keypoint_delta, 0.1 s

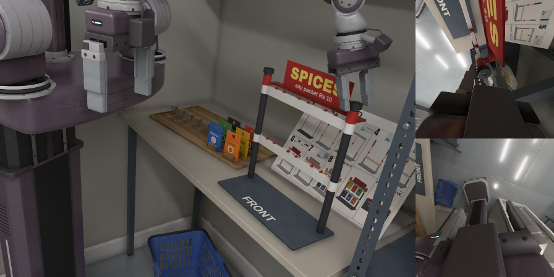R -112 182 541, 1 100 0, -47 1 -88, 94. L 355 233 787, 28 95 -10, 95 -27 16, 41. Base. Camera 601, 4 41 91, 99 -10 0

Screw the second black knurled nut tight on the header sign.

R500500500 L499500500491506526512495472 B500500500
